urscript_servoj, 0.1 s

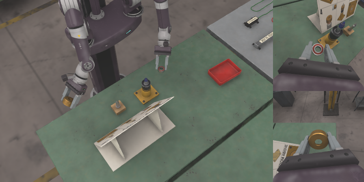R joints 25 -5 49 108 -93 39 -39, 335 -468 241, 10 -73 -67, -99 -13 0, 58. L joints 3 5 66 97 120 43 13, 437 74 143, 51 -57 -65, -75 -66 0, 41. Torso joints 805. Base. Camera 1102 -610 1379, -44 32 -84, 65 76 -5
servoj([0.4284, -0.0921, 0.8627, 1.8880, -1.6287, 0.6801, -0.6813]) # right
rq_move(98) # right
servoj([0.0465, 0.0799, 1.1558, 1.7000, 2.0901, 0.7517, 0.2286]) # left
rq_move(143) # left
set_torso([0.805])
set_base([0.000, 0.000, 0.0000])

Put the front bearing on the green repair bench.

servoj([0.4271, -0.0924, 0.8618, 1.8888, -1.6266, 0.6822, -0.6819]) # right
rq_move(125) # right
servoj([0.0453, 0.2437, 1.2638, 1.5285, 2.1870, 0.7992, 0.1035]) # left
rq_move(170) # left
set_base([0.000, 0.000, 0.0001])
